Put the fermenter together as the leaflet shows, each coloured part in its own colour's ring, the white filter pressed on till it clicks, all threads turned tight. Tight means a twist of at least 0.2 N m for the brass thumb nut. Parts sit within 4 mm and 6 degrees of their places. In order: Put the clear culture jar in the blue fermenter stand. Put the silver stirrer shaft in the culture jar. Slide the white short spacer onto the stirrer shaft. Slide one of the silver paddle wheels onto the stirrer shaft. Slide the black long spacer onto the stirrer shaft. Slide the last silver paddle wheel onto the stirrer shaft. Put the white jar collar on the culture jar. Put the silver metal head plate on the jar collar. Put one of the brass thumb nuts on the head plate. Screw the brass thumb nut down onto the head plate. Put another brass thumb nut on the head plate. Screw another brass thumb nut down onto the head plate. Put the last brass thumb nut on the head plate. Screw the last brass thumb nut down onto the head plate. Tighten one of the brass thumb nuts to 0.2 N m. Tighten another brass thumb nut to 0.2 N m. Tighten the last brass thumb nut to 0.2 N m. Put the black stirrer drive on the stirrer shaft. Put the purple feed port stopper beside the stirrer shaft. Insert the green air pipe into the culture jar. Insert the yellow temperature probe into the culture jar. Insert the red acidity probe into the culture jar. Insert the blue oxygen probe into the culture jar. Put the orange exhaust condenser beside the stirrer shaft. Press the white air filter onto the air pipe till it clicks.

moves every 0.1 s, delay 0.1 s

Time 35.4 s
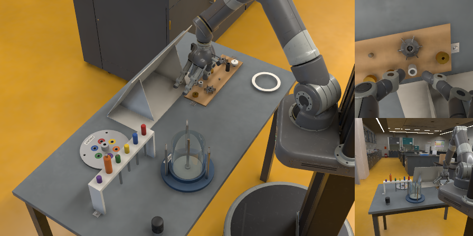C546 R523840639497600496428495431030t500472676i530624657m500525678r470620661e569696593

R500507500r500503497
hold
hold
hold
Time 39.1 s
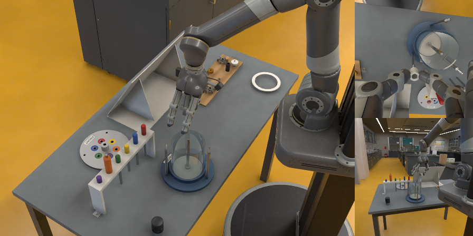C546 R510787541498600497451496413012t500482676i530608670m500518678r470595676e596667541

R495505464
R497516479499498500500
R499514492
hold
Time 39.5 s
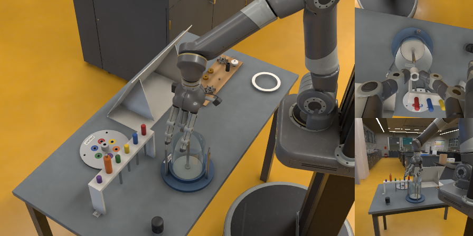C546 R507789525498600497456496410012t500482676i530608670m500518678r470595676e592668539

hold
hold
R499500500
hold
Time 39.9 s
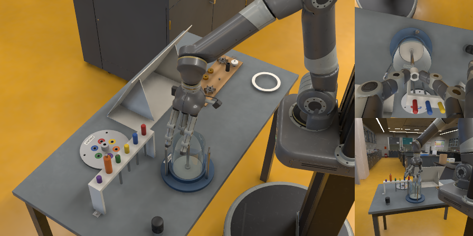C546 R508790524498600496456495410012t500482676i530608670m500518678r470595676e591668540

R500504501
R501511502
R501516502
R500515501
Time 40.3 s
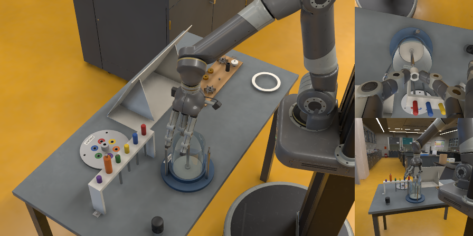C546 R507792524498600496456495410012t500482676i530608670m500518678r470595676e590668540

R500514500
R500513500
R500513500
R500514500
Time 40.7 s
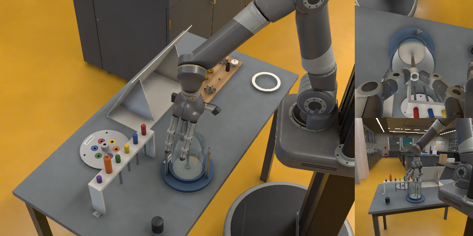C546 R507799525498600496456495410012t500482676i530608670m500518678r470595676e586669541

R500513500
R500512500
R501508500
hold
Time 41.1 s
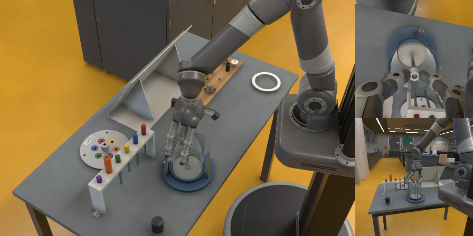C546 R507805525498600496456496410012t500482676i530608670m500518678r470595676e582671542

R500500500
hold
hold
Rt500504498m500493497
Rt500501500m500499500
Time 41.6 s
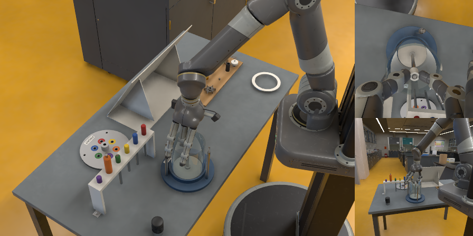C546 R507805525498600496456495410012t500482676i530608670m500518678r470595676e581671542

Rt500498500m500501500
Rt500497500m500502500
Rt500496500m500503500
Rt500493500i500505497m500506500r500508496
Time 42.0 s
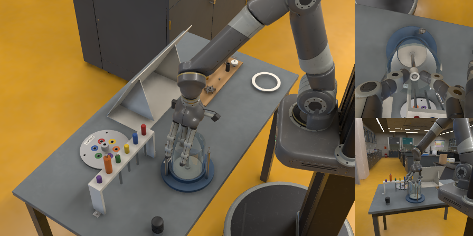C546 R507805525498600496456495410017t500480676i530608670m500520678r470595676e581671542

Ri500507495m500504500r500517491
Rm500502500r500517490
Ri500511491r500516489
Ri500509492r500514490
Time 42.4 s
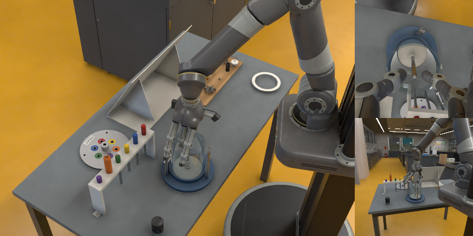C546 R507805525498600496456495410027t500474676i530614666m500525678r470611667e581671542

Ri500509492
Ri500509492r500506495
hold
Ri500505496
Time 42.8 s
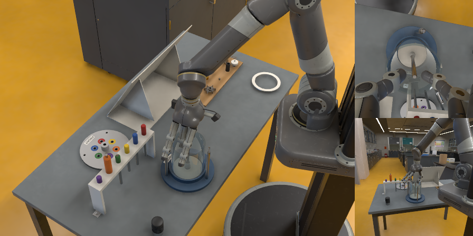C546 R507805525498600496456495410028t500473676i530621660m500525678r470623659e581671542

Ri500504496r500504497
R500496500i500502498
R500490500r500502498
R500489500r500501499
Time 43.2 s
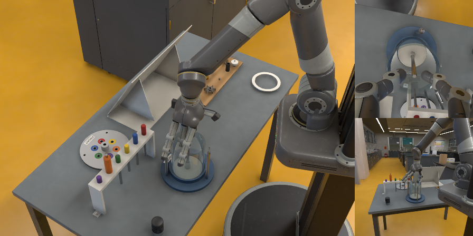C546 R507804525498600496456495410028t500473676i530625657m500525678r470624657e582671542

hold
hold
hold
hold
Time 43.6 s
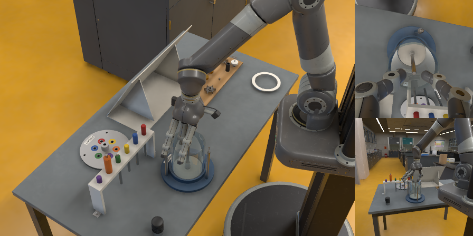C546 R507802525498600496456495410028t500473676i530625657m500525678r470625657e584670542

Rt500497501m500503501
Rt500481506m500519505
Rt500457506m500541505
Rt500444500m500550501
Rt500451494m500546495
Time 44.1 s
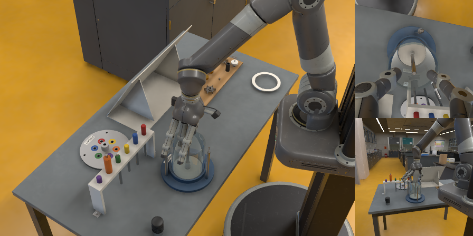C546 R507802525498600496456495410065t500456682i530625657m500544683r470625657e584670542

Rt500469493
Rt500486495
hold
hold
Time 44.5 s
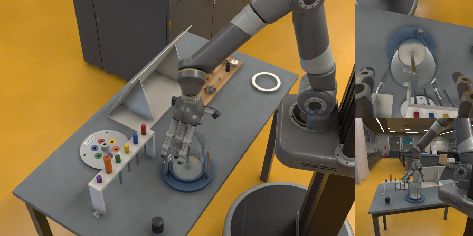C546 R507802525498600496456495410152t500409677i530625657m500589679r470625657e584670542

R504496514500502500500t500507499m500493499
R508493530500505500500t500511500m500489500
R512489543500507500500t500511500m500489500
R514487551501508500500t500509500m500489500
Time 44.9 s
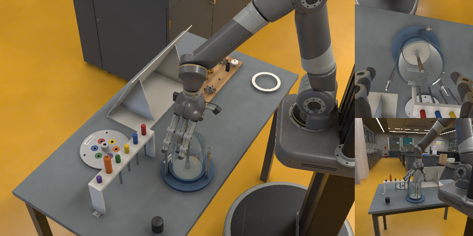C546 R509800531498600496453495412143t500415676i530625656m500582679r470625657e587669542

R515486557501509499500t500507499m500489499
R516486560501509499500t500506499m500490499
R516486562501509499500t500506500m500489500
R517486561501510499500t500507500m500488500
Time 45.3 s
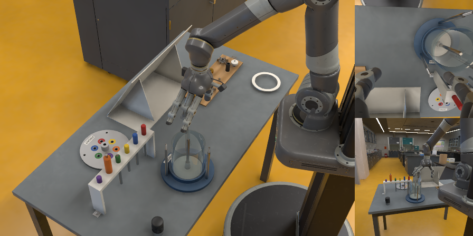C546 R516794555497600497442496419119t500425676i530625657m500568678r470625657e596667543

R516485561501510499500t500508500m500487500
R516485562501510499500t500509500m500488500
R516486562501509499500t500509500m500488498
R516486561501509499500t500509500m500488493
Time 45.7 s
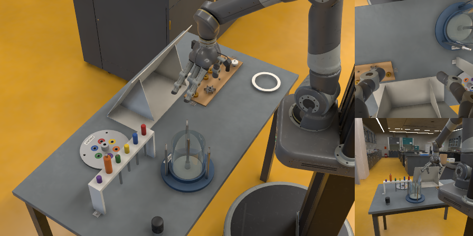C546 R523788583497600497431496428097t500433676i530625657m500553678r470625657e599667545

R516485561501510499500t500509500m500488487
R517486561501510499500t500510500m500489485
R516486561501509499500t500510500m500496493
R516486561501509499500t500509498m500497495
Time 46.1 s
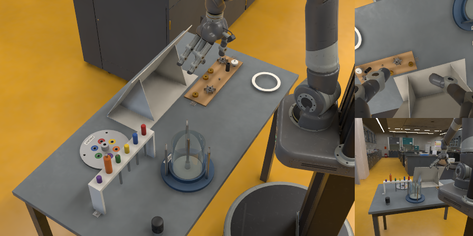C546 R530781610498600498421497439070t500443676i530625657m500537665r470625657e597668552

R516486560501510499500t500511491
R516486560501510500500t500512486m500499498
R516486561501509500500t500511485m500501500e493510531
R517488561501509499500t500506497i500498502m500497499r500498501
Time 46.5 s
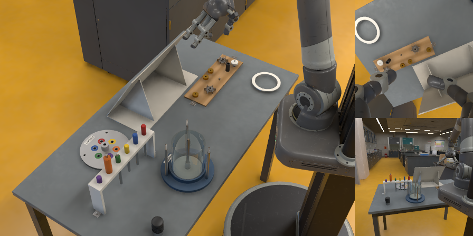C546 R537775637498600498413498451053t500457669i530625657m500534660r470625657e592671563

R517492562501510499500t500498503i500499500m500500499r500501500
R516498561501509500500t500500499
R515510559501509500500t500501498i500501500m500499500r500501500
R514525553501508500500t500502499i500498502m500495498r500496504
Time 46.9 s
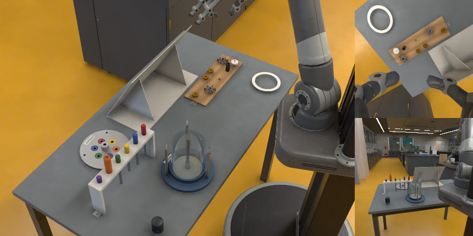C546 R544771664499600499407499464048t500462664i530623658m500533660r470624657e588679579

R510543537501506500500t500500497i500501500m500501500r500500501
R505556519
R501563506502501500500t500500497
R499565500
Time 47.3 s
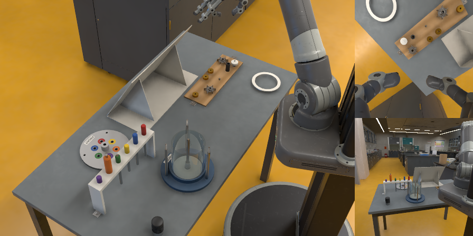C546 R549788681499600498404499473046t500463660i530625657m500533659r470624657e583690595

R499565498
R499565498m500500501
R499562498
R499557498
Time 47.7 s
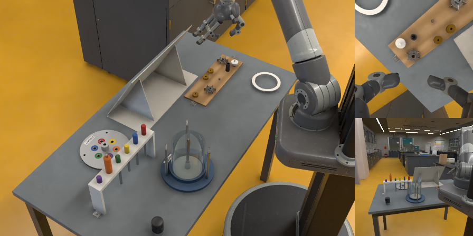C546 R549817682500600499404500473047t500463658i530625657m500534660r470624658e580699603

R499546498
R499534498
R499518498
R499506498
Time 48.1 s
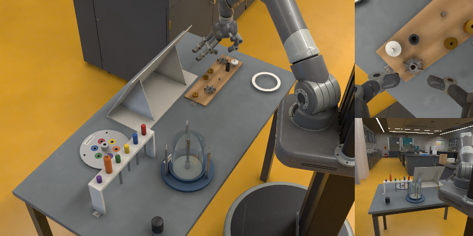C546 R549838682500600499404500473047t500463658i530625657m500534660r470624658e577708609

hold
hold
hold
hold
R501507499500496500500
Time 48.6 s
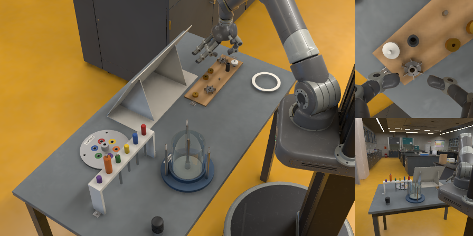C546 R549839682499600500404499473047t500463658i530625657m500534660r470624658e577708610

R501515499500493500500
R501520499500495500500
R501519500
R500512500
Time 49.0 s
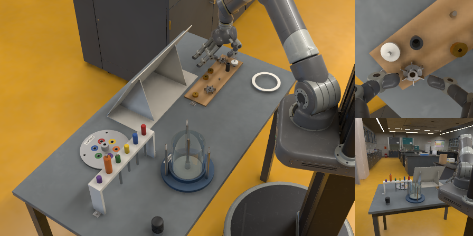C546 R549845681500600500406499467047t500463658i530625657m500534660r470624658e577711612

hold
hold
hold
Rt500503500m500496500
Rt500504500m500495500
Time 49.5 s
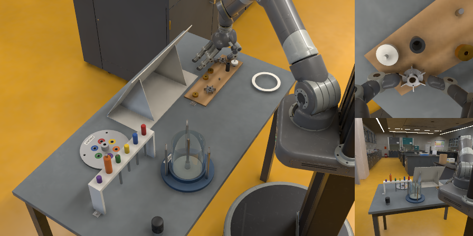C546 R549848681499600500406499466047t500463658i530625657m500534660r470624658e577713613

Rm500495500
Rt500503500m500495500
Rt500506500m500495500
Rm500495500
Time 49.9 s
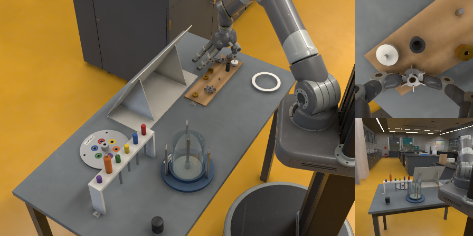C546 R549848681499600500406499466038t500467658i530625657m500528660r470624658e577713613

Rm500495500
Rt500504499m500495500
Rt500500499m500498499
Rt500501498i500498502m500495497r500499501
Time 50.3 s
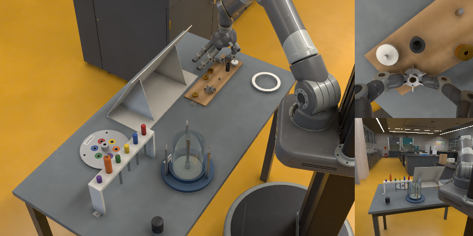C546 R549848681499600500406499466029t500471659i530625657m500524661r470624658e577713613

R500499500i500495504r500496503
R501491500t500503499i500494505m500495499r500495504
R501480500i500495505r500495504
R500467500t500504499i500493505r500492506
